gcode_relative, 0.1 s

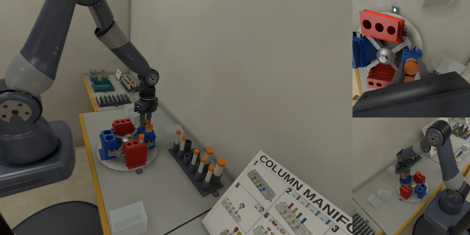R 472 40 922, 0 -1 -100, 86 50 0, 33. Base. Camera 195 -583 1363, 50 70 -50, 85 -50 15

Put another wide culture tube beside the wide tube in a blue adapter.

G91 G1 X0.0 Y0.0 Z0.0 A0.0 B0.0 C0.0 S45.4
